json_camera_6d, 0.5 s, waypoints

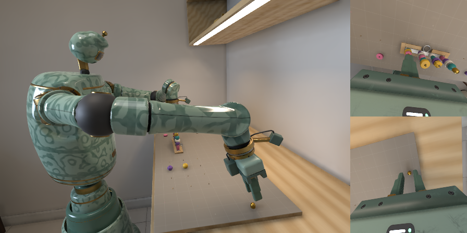R 206 196 484, 36 90 26, 10 24 -97, 25. L -3 59 973, 9 97 24, 10 23 -97, 0. Base. Camera 391, -8 -96 -25
{"right": {"position": [0.206, 0.196, 0.484], "rotation": [0.928, -0.373, 0.004, 0.101, 0.240, -0.965], "gripper": 0.025}, "left": {"position": [-0.003, 0.059, 0.973], "rotation": [0.992, -0.106, 0.072, 0.095, 0.233, -0.968], "gripper": 0.000}, "base": [0.000, 0.000, 0.000]}

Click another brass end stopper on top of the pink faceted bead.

{"right": {"position": [0.206, 0.197, 0.484], "rotation": [0.928, -0.372, 0.004, 0.101, 0.240, -0.965], "gripper": 0.025}, "left": {"position": [-0.002, 0.074, 0.978], "rotation": [0.992, -0.105, 0.072, 0.095, 0.234, -0.968], "gripper": 0.000}, "base": [0.000, 0.000, 0.000]}
